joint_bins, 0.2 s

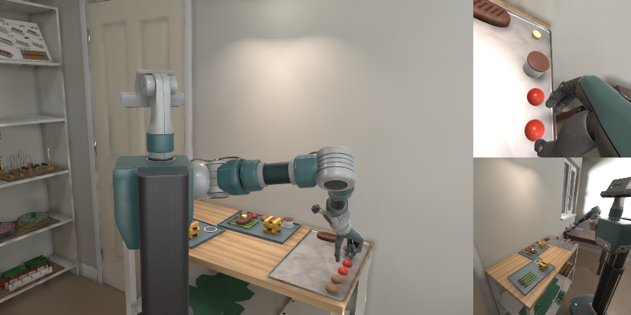R joints 67 132 -111 108 47 -28 79, 116 -655 70, 2 4 -100, 36 -93 -3, 47, tips 15 15 125, 24 78 125, 6 77 125, -10 40 66, -21 39 60. Torso joints 749. Base. Camera -922 28 691, 95 -24 -22, -24 -97 3

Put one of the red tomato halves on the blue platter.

136 125 117 122 120 130 132 125 128 128 128 128 128 128 128 128 128 128 128 128 128 128 128 128 128 128 128
